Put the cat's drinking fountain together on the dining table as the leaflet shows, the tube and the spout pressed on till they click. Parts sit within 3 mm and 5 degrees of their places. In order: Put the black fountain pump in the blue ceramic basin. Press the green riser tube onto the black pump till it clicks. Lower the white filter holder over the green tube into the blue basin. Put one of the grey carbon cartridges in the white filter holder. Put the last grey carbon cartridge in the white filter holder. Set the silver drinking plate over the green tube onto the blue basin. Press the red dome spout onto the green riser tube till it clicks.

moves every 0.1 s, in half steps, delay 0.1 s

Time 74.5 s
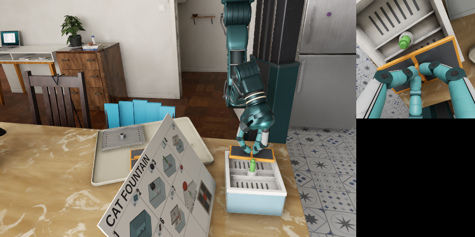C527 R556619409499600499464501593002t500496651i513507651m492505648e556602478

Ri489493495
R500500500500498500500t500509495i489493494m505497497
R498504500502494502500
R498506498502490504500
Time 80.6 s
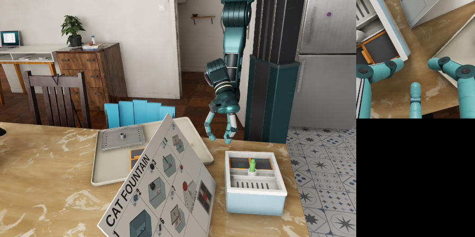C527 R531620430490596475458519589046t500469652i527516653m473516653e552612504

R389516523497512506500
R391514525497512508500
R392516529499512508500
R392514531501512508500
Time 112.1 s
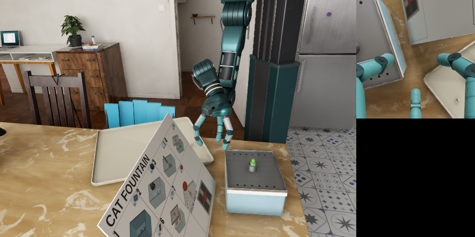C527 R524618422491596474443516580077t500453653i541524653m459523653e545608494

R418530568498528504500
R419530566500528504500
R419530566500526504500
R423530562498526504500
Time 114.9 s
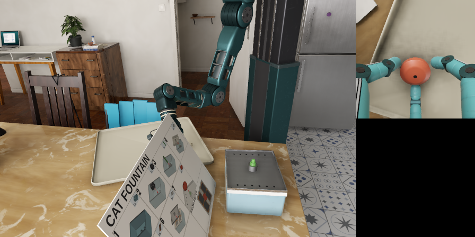C527 R488646445500600500477500597053t500466653i531518652m470517652e534607500

Rt500505500i496498500m504497500
Rt500505500i496498500m504497500
Rt500501500i499500500m501499500
Rt500513495i484491493m516491493
Rt500525488i470483483m530483482
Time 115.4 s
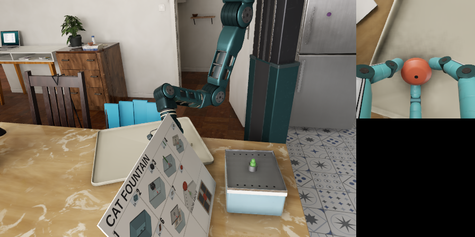C527 R488646445500600500477500597047t500469653i528516653m473516653e534607500

Rt500533482i461477473m539477472
Ri462478475m538478474
Rt500531484
Rm537479475
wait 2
R502476500
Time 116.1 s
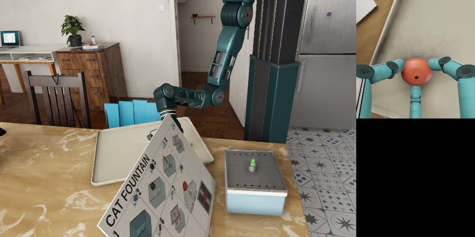C527 R488646445500600500477500597042t500472651i527515651m475515651e534607500

R508452499
R537444496
R567448495500498500500
R589454495500496500500
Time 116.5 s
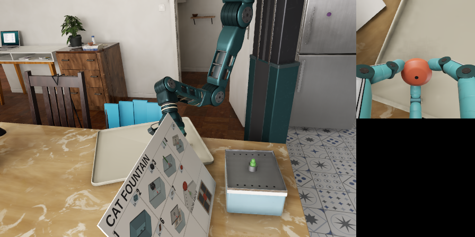C527 R491638445500600500478500597042t500472651i527515651m475515651e535607500

R595458492498496500500
R592458484498496500500
R587456473500496500500
R579456454500496498500
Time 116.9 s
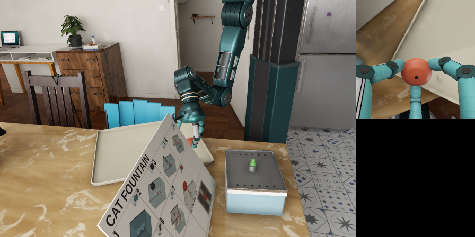C527 R510629442499600498475501597042t500472651i527515651m475515651e542609500

R571458439500494498500
R564458428500494498500
R560460424500494498500
R558460424500494498500
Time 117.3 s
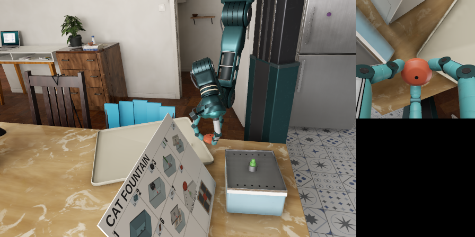C527 R526620431499600499471501596042t500472651i527515651m475515651e544607491

R560462424500494500500
R560462424500494500500
R560462424500494500500
R560460426498494500500
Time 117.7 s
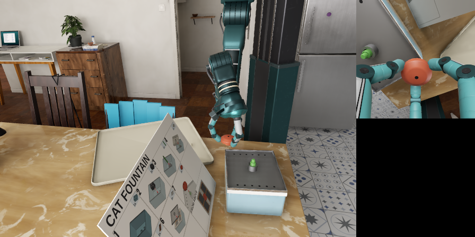C527 R539611414499600500467500594042t500472651i527515651m475515651e547600476

R557462432498494500500
R546468445
R534478459498496500500
R518488478
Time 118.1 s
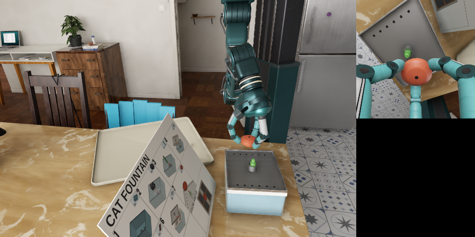C527 R550604400499600500463500593042t500472651i527515651m475515651e552592464

hold
hold
Rm538480476
R500502500m538480476
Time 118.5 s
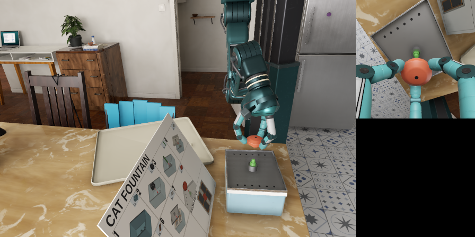C527 R553602397499600499462501593042t500472651i527515651m475515651e553590462

R500514500i462478475m538480476
R500526500m538480476
R500532500m538480476
R500534500m538480476
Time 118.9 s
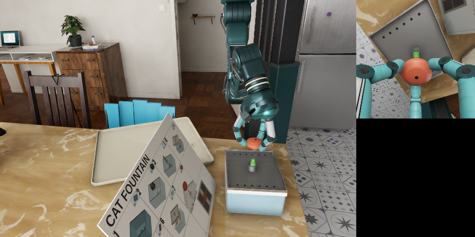C527 R553605397499600499462501593042t500472651i527515651m475515651e553591463

R500534500m538480476
R500530500m538480476
R500520500m538480476
R500514502m538480476
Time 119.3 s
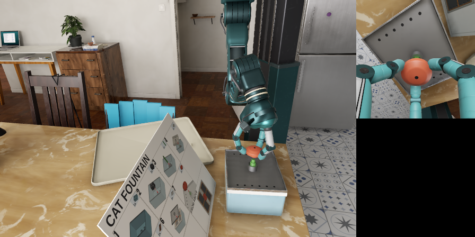C527 R553612397499600499462501593042t500472651i527515651m475515651e553594466

R500510502m538480476
R500510500500500498500m538480476
R500512500m538480476
R500512500m538480476
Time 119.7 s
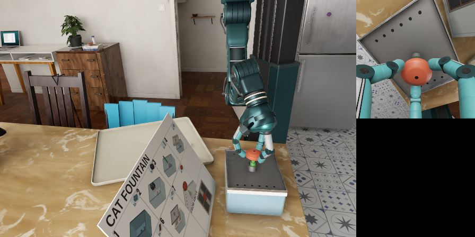C527 R553615397500600499462501593042t500472651i527515651m475515651e553595468

R500512500m538480476
R500514500m538480476
R500516500m538480476
R500518502m538480476
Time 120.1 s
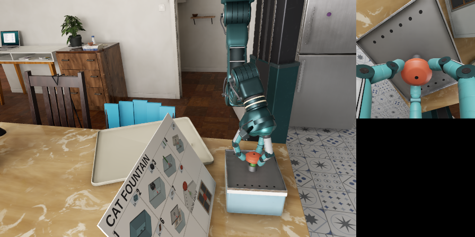C527 R553617397500600499462501593042t500472651i527515651m475515651e554596469

R500524500m538480476
R500530500m538480476
hold
hold
